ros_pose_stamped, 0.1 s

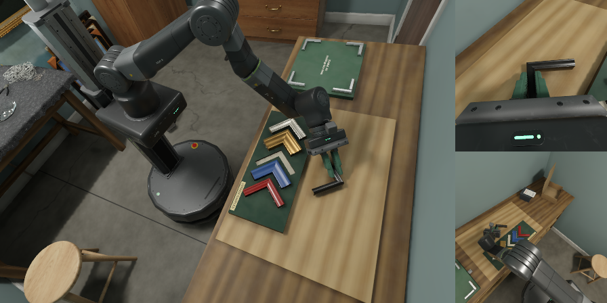R 812 70 884, 59 -51 -62, -66 -75 0, 15. Base. Camera 833 -325 1599, -42 36 -83, 83 53 -19
pose: {position: {x: 0.8123, y: 0.0702, z: 0.8837}, orientation: {x: 0.844, y: -0.317, z: 0.405, w: 0.153}}
gripper: {position: 0.0146}
base: {forward: 0.0000, left: 0.0000, turn_left: 0.000}

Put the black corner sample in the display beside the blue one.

pose: {position: {x: 0.8126, y: 0.0698, z: 0.8926}, orientation: {x: 0.844, y: -0.317, z: 0.406, w: 0.152}}
gripper: {position: 0.0000}
base: {forward: 0.0000, left: -0.0001, turn_left: 0.000}
